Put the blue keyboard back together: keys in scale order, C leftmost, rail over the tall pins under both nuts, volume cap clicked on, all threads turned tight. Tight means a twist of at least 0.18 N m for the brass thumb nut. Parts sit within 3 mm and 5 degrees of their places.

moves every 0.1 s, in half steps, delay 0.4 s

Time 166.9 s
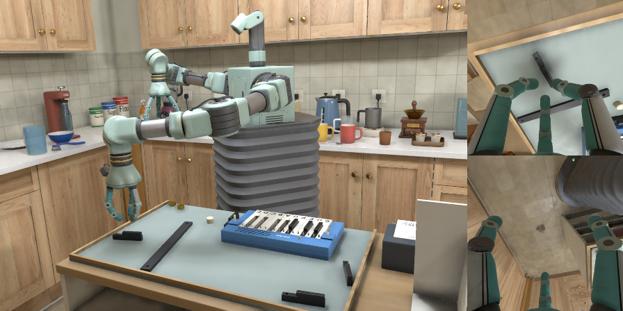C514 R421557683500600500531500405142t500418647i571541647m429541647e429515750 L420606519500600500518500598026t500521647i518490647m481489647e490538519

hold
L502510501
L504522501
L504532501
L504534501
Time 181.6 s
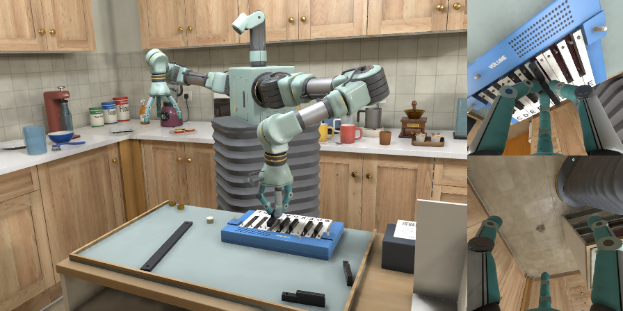C514 R422557682500600500531500405142t500418647i571541647m429541647e429515750 L526605517501599514411494545012t500516647i512493645m489493645e590521522

L501506504
L500510502
L500512502
L502512500
L502512501
L502512501499500502500
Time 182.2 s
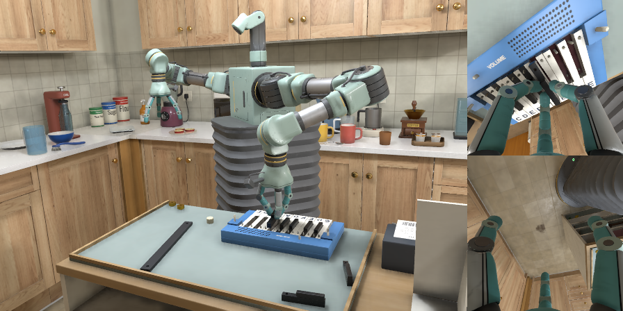C514 R422557682500600500531500405142t500418647i571541647m429541647e429515750 L526606517501599514411494545012t500516647i512493645m489493645e589521522

L503512503495500503500
L503510505493500504500
L503510505489500505500e510508506
L503508505487500507500
L503506505485500508500t500495498i500503500m500503500
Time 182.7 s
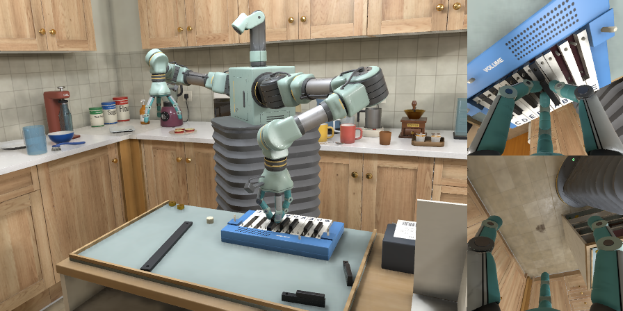C514 R422557682500600500531500405142t500418647i571541647m429541647e429515750 L526609517500599514411494545012t500516647i512493645m489493645e588521521

L503498505t500498499i500501500m500501500
L503492503t500501500i501500500m499500500
Lt500502500i502499500m498499500
Lt500502500i503499500m497499500
L502496501
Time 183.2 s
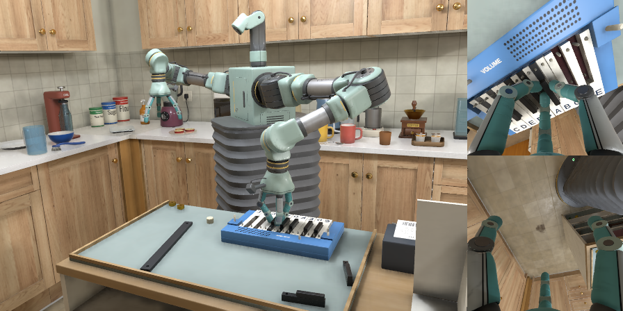C514 R422557682500600500531500405142t500418647i571541647m429541647e429515750 L526612517497600506411494545012t500516647i512493645m489493646e591522523

hold
Lt500501500m498499500
Lm499499500
hold
hold
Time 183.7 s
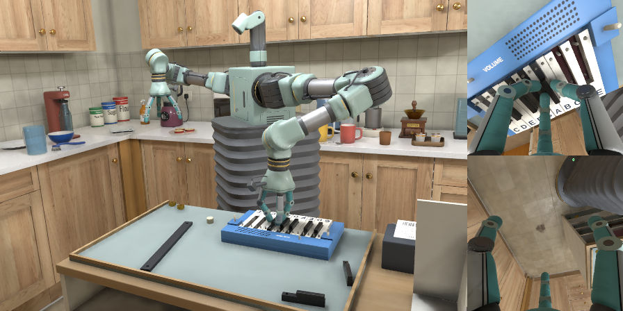C514 R422557682500600500531500405142t500418647i571541647m429541647e429515750 L526611518495600504411494545018t500519647i514492645m486492646e592522523

L508474490500496500500t500502500i501499500m498499500
L516452475500486500500
L529446451500454502500
L541458434500422502500i502499501m498499501e534500529
L545476427500398502500i502499501e536512528
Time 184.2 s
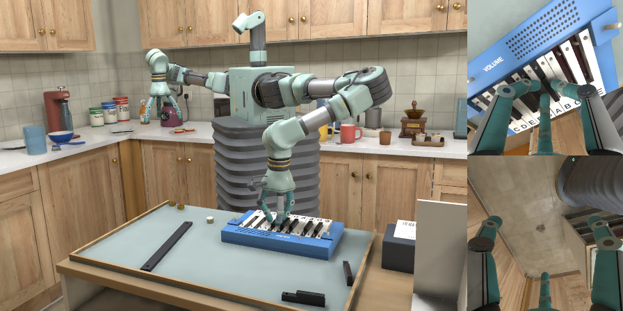C514 R422557682500600500531500405142t500418647i571541647m429541647e429515750 L526611518495600504411494545019t500520647i515491645m485491646e592522524

L543486427500388502500i502499501e528520522
L541494434502386501500e518520516
L536496437502386501500e510520508
L535498442502386501500i501500500e505522505
L531494445502386500500e505520503
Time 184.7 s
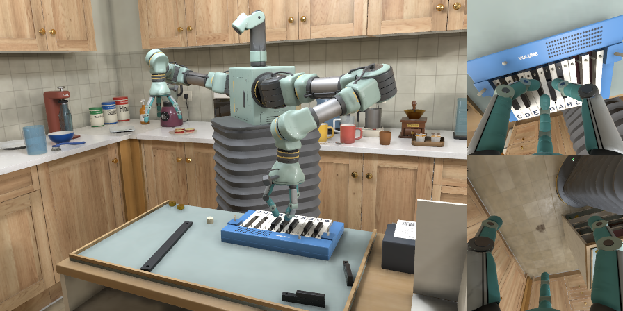C514 R422557682500600500531500405142t500418647i571541647m429541647e429515750 L532603508493600503401493512024t500521647i516490646m483490646e598521529

L532498449502384500500e505522503
L532498449502384500500e500524498
L530496449502384501500e499520496
L530496449504386501500e492520494
L530498449504386501500e489518490
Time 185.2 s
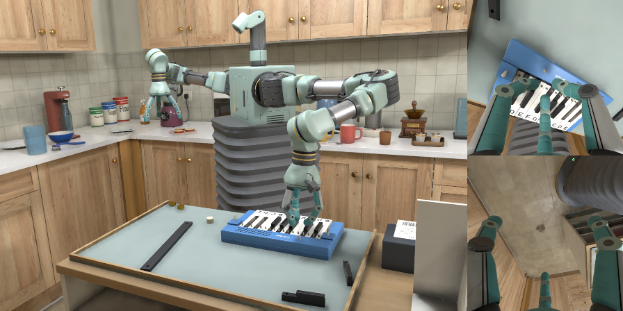C514 R421557682500600500531500405142t500418647i571541647m429541647e429515750 L539603494492600499423493436025t500521647i518490646m483490646e601525531

L530498447504386499500e487524489
L532498447504384499500
L533496444504384499500
L535498442506386500500
L536500437506386500500e469518475
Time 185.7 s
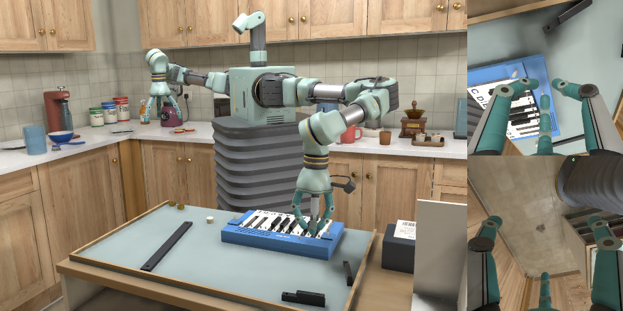C514 R422557682500600500531500405142t500418647i571541647m429541647e429515750 L545603483494600496494495400025t500521647i518490646m482490646e601529531

L539504432506386500500
L540510430506388499500
L536526439504406499500
L528538454503428497500
L516532473501458498500
